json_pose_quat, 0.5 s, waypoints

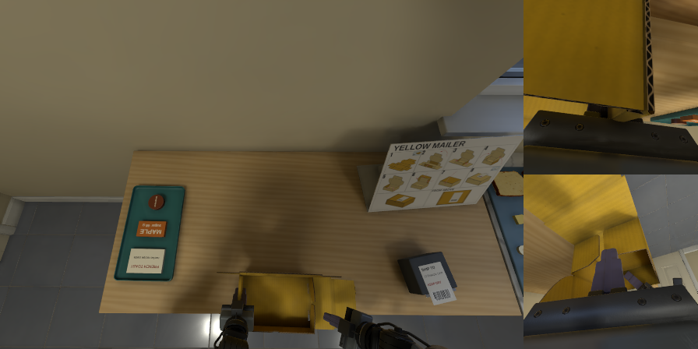R 84 -199 940, 17 47 -87, -95 33 -1, 0. L 142 70 869, 58 -1 -81, 2 100 0, 13. Base. Head 0 69. Camera 216 0 1763, 36 0 -93, 0 -100 0
{"right": {"position": [0.084, -0.199, 0.940], "rotation": [0.210, -0.562, 0.787, 0.146], "gripper": 0.000}, "left": {"position": [0.142, 0.070, 0.869], "rotation": [0.306, 0.012, 0.952, -0.001], "gripper": 0.013}, "base": [0.000, 0.000, 0.000], "head": [0.002, 1.200]}

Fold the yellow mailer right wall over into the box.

{"right": {"position": [0.045, -0.227, 0.933], "rotation": [0.277, -0.416, 0.837, 0.223]}, "left": {"position": [0.146, 0.071, 0.863], "rotation": [0.324, 0.010, 0.946, -0.001], "gripper": 0.004}, "head": [0.004, 1.200]}
